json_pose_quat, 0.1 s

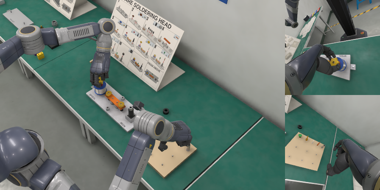R 501 -378 173, 0 0 -100, 99 -16 0, 36, tips 16 12 114, 15 82 116, 6 44 74, -10 40 66, -21 39 59. L 544 102 87, 1 0 -100, 84 54 1, 28, tips 27 -25 124, 25 -69 125, 5 -68 125, -10 -43 56, -22 -42 51. Base. Camera 11 -756 1097, 45 49 -74, 73 -68 0
{"right": {"position": [0.501, -0.378, 0.173], "rotation": [0.002, -0.762, -0.647, 0.000], "gripper": 0.036, "thumb": [0.016, 0.012, 0.114], "index": [0.015, 0.082, 0.116], "middle": [0.006, 0.044, 0.074], "ring": [-0.010, 0.040, 0.066], "little": [-0.021, 0.039, 0.059]}, "left": {"position": [0.544, 0.102, 0.087], "rotation": [0.003, 0.480, 0.877, 0.001], "gripper": 0.028, "thumb": [0.027, -0.025, 0.124], "index": [0.025, -0.069, 0.125], "middle": [0.005, -0.068, 0.125], "ring": [-0.010, -0.043, 0.056], "little": [-0.022, -0.042, 0.051]}, "base": [0.000, 0.000, 0.000]}

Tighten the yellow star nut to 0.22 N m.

{"right": {"position": [0.516, -0.367, 0.159], "rotation": [0.002, -0.739, -0.673, 0.000], "gripper": 0.022, "thumb": [0.017, 0.025, 0.107], "index": [0.016, 0.072, 0.108], "middle": [0.006, 0.043, 0.075], "ring": [-0.010, 0.041, 0.065]}, "left": {"position": [0.544, 0.101, 0.098], "rotation": [0.002, 0.426, 0.905, 0.002], "gripper": 0.049, "thumb": [0.017, -0.012, 0.124], "index": [0.024, -0.078, 0.125], "middle": [0.006, -0.078, 0.125], "ring": [-0.010, -0.042, 0.060], "little": [-0.021, -0.040, 0.056]}}
